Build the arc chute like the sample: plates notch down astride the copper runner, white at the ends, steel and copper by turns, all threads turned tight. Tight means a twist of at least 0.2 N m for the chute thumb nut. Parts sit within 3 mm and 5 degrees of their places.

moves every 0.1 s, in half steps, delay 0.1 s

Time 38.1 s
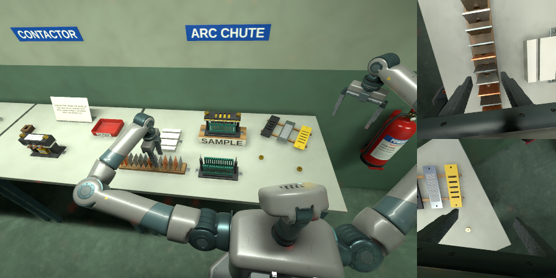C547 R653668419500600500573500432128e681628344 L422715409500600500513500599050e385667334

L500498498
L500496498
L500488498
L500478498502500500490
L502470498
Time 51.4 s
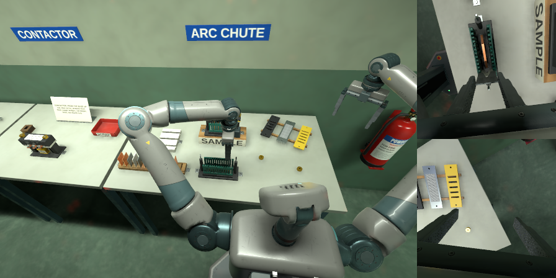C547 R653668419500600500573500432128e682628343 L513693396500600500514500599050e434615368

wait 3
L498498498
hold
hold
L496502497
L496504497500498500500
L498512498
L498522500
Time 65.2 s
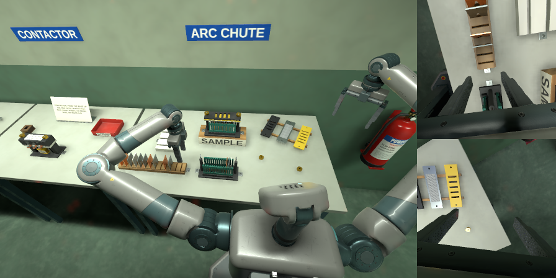C547 R653668420500600500573500432128e682628344 L449703405501600500513500599066e392651342

L418524510500500502500
L453534505
L478534501
L494522499
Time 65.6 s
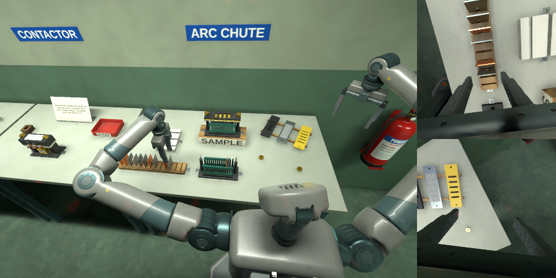C547 R653668419500600500573500432128e682628344 L436707407501600500513500599066e388659338

hold
L502500498
hold
hold
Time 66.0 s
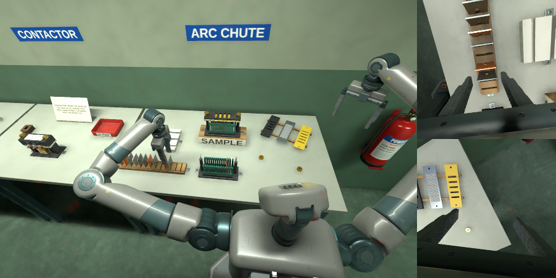C547 R653668419500600500573500432128e682628344 L435709407500600500513500599066e388659338

hold
hold
hold
L503498496
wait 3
L502510498
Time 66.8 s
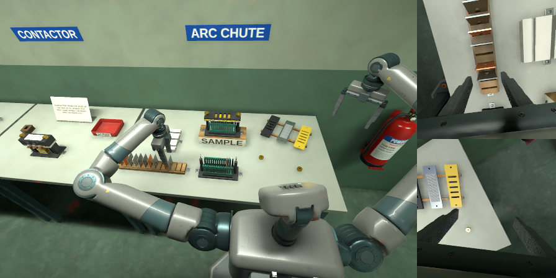C547 R653668419500600500573500432128e682628344 L436710407500600500513500599066e388659338

L502524498
L500532498
L500528498
L500516498
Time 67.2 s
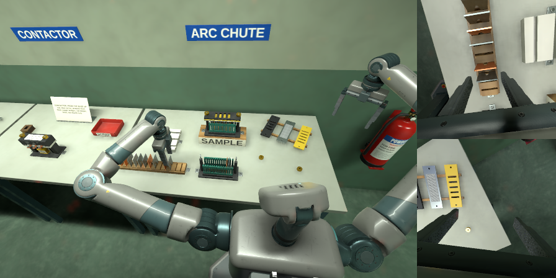C547 R653668420500600500573500432128e682628344 L436714407500600500513500599066e388661338

hold
hold
L500498498500500500477
hold
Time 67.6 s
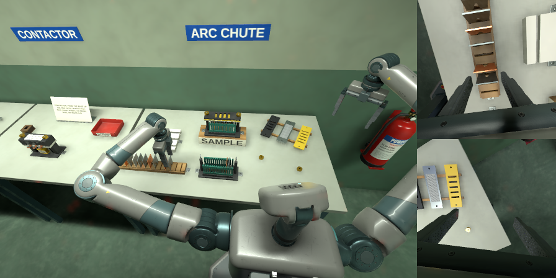C547 R653668419500600500573500432128e682628344 L436715407500600500513500599066e387661338

hold
hold
hold
L500488498
L500478498500500500490
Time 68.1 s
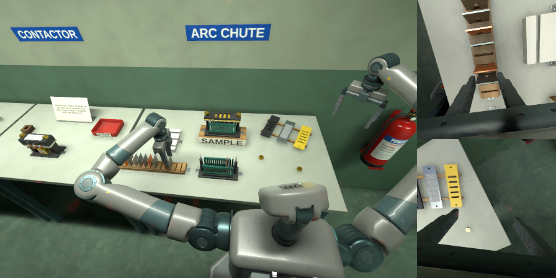C547 R653668419500600500573500432128e682628344 L436715407500600500513500599050e387661338

L502470498
L503466496
L502454498
L505438497e509474507
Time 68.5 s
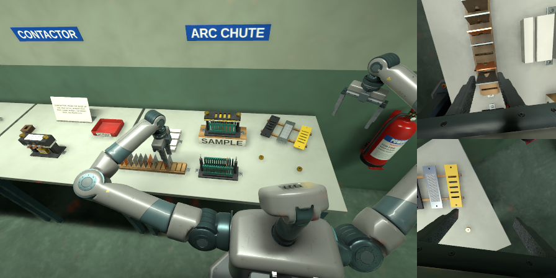C547 R653668420500600500573500432128e682628344 L436710407500600500513500599050e388659338

L515416496e516458512
L527398494
L550390491
L570394488
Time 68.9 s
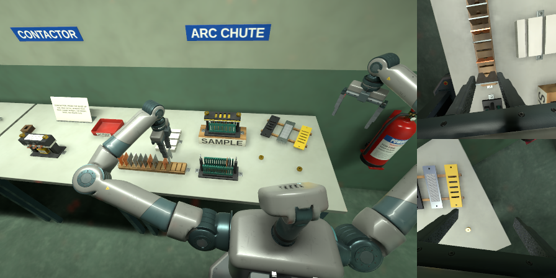C547 R653668420500600500573500432128e681628344 L440693406500600500513500599050e392649340

L593414485
L609432483
L620452481e556422532
L624466479e559428537
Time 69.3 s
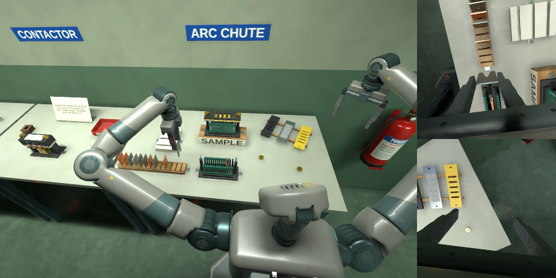C547 R653668419500600500573500432128e681628344 L458680404500600500513500599050e401633344

L628474478e565430538
L628476480e572428536
L630478478e578430535
L628478480e582432536
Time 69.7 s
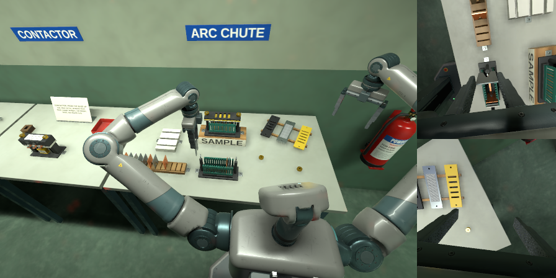C547 R653668420500600500573500432128e682628344 L480676401499600500513500599050e413620351

L628490480e586438536
L624506481e585448538
L604540482e569470542
L577568487e545502553
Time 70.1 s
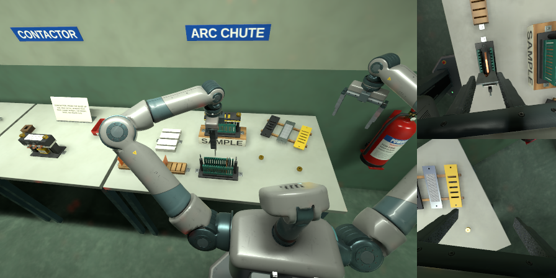C547 R653668419500600500573500432128e682628344 L502677398499600500513500599050e428610357

L544584492e516530557
L517580496e501538549
L502560498e495530532
L498540498e497518520
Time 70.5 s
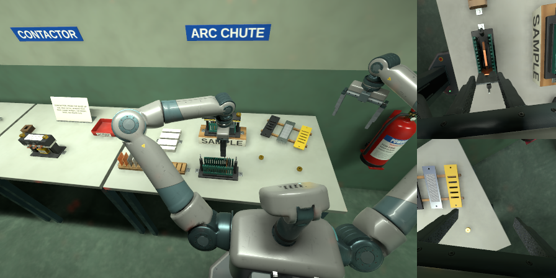C547 R653668420500600500573500432128e682628344 L508691397500600499513501599050e430615365

L501520496e499510510
hold
hold
L498498500
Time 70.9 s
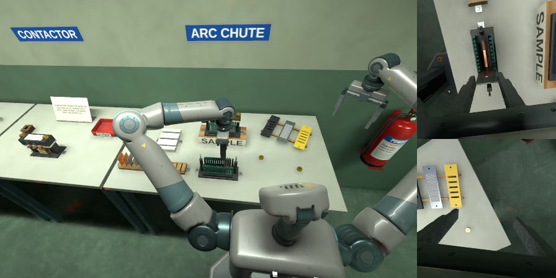C547 R653668419500600500573500432128e682628343 L508693397500600500513500599050e429616366

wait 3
L498498498
hold
L496500497
hold
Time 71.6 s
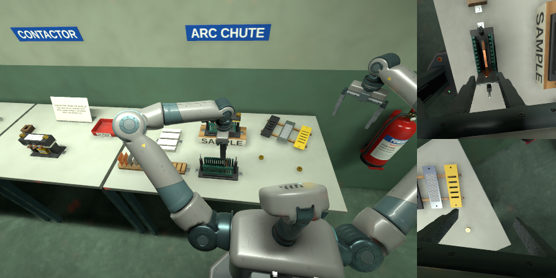C547 R653668419500600500573500432128e682628344 L508693397500600500513500599050e429616365

L498498498
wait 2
L500500498
L500504498
L500512498
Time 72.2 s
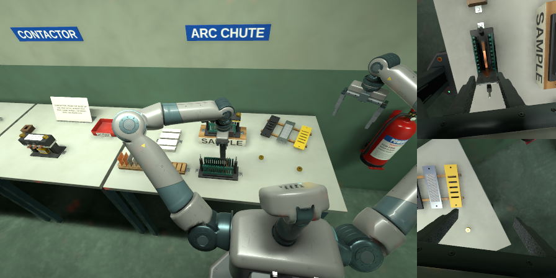C547 R653668419500600500573500432128e682628344 L508694397500600500513500599050e429616366

L500520498
L498540498
L498558498
L498568498
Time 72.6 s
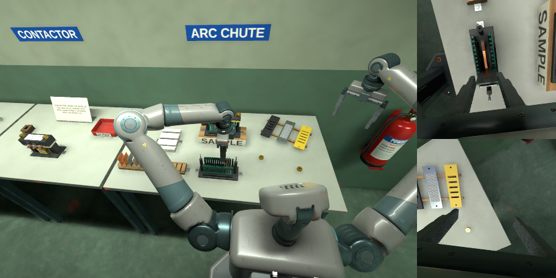C547 R653668419500600500573500432128e682628344 L508700397500600500513500599050e429617368

L498564498
L498548498502500500500
L498530498
Le502510512
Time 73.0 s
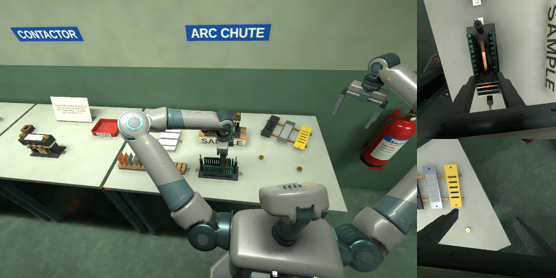C547 R653668420500600500573500432128e682628344 L508710397500600500513500599050e430620371

L500502498
hold
hold
L498502498500500500510
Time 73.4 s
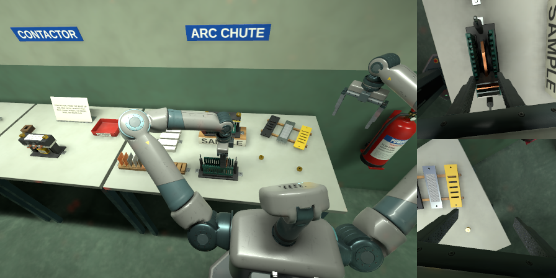C547 R653668419500600500573500432128e682628344 L508710397500600500513500599050e430621371

hold
L498500498
hold
L500494498
L500482498
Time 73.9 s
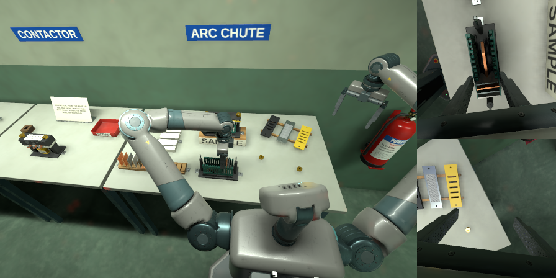C547 R653668419500600500573500432128e682628343 L508711397500600500513500599060e430621371

L494468499500500500506
L467462503
L432468507
L399480512
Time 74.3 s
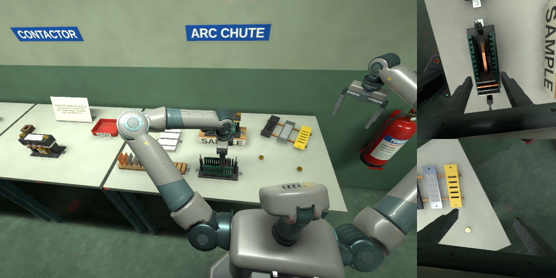C547 R654668419500600500573500432128e682628343 L505706398500600500513500599066e425621367

L381490515e406560450
L374494516e406568448
L372496516e413572447
L372494516
